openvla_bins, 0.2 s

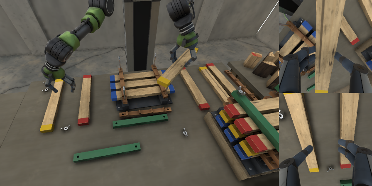R -395 -19 717, -1 66 75, 99 -12 12, 65, tips 0 -42 145, 12 40 146, -12 41 147. L 206 -155 683, -2 66 75, 80 46 -38, 44, tips 0 30 145, 12 -31 146, -12 -31 146. Base. Camera 629, 3 -66 -75

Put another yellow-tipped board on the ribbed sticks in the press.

103 137 128 128 128 128 134 128 128 128 128 128 128 128 128 128 101 134 122 127 146 150 59 128 128 128 128 128 128 128 128 128 128 128 128
